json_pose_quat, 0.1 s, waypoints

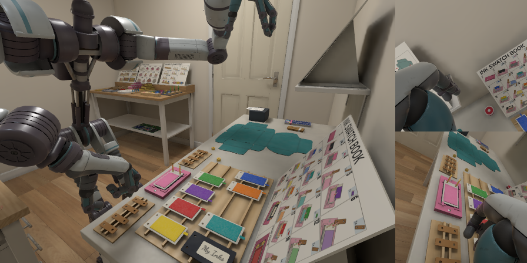R 509 -244 72, 2 0 -100, 32 95 0, 34, tips 23 21 138, 24 96 140, 8 54 93. L 660 240 496, 0 0 -100, -100 0 0, 119, tips 22 14 152, 30 -130 154, 6 -130 154. Base. Camera 906 -455 412, -51 78 -36, 84 54 -2
{"right": {"position": [0.509, -0.244, 0.072], "rotation": [0.009, 0.164, 0.986, -0.001], "gripper": 0.034, "thumb": [0.023, 0.021, 0.138], "index": [0.024, 0.096, 0.140], "middle": [0.008, 0.054, 0.093]}, "left": {"position": [0.660, 0.240, 0.496], "rotation": [0.001, 0.707, -0.707, 0.001], "gripper": 0.119, "thumb": [0.022, 0.014, 0.152], "index": [0.030, -0.130, 0.154], "middle": [0.006, -0.130, 0.154]}, "base": [0.000, 0.000, 0.000]}

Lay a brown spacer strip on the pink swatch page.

{"right": {"position": [0.509, -0.276, 0.048], "rotation": [0.000, 0.049, 0.999, 0.004], "thumb": [0.023, 0.020, 0.139], "index": [0.023, 0.096, 0.140], "middle": [0.008, 0.054, 0.092]}, "left": {"position": [0.660, 0.239, 0.496], "rotation": [0.000, 0.707, -0.707, 0.000]}}
